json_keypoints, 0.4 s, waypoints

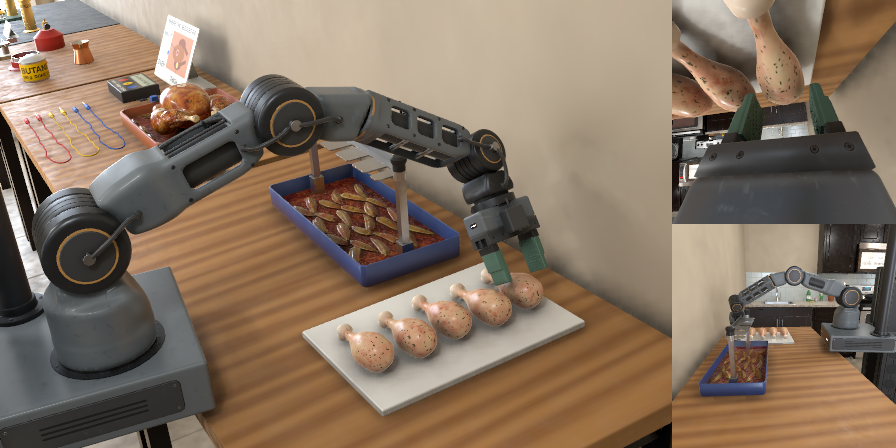R 679 -51 72, 9 -55 -83, 99 15 0, 58. Base. Camera 91 -1060 734, 26 86 -44, 94 -33 -10
{"arm": {"points": [668.7, 14.9, 171.3, 640.5, -57.2, 71.7, 717.2, -45.2, 71.6]}, "base": [0.0, 0.0, 0.000]}

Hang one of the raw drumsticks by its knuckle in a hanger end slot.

{"arm": {"points": [669.8, 6.1, 138.7, 642.1, -66.1, 39.1, 718.7, -53.9, 39.1]}, "base": [0.2, 0.0, 0.000]}
